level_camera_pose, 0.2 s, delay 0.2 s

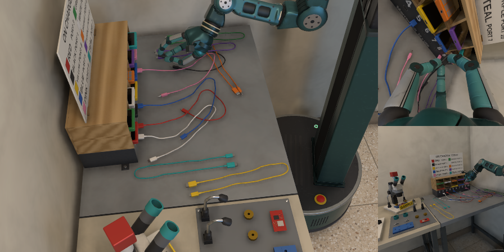R -123 900 1005, -85 53 4, -25 -46 85, 13, tips 0 -8 153, 22 12 157, -9 5 155. Base. Camera 1058, -5 78 62, 100 6 0
R469725501415553504475454585013t500500500i500500500m500500500 B500500500

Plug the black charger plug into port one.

R464723478411545498475453585000t500508496i496498499m506496497
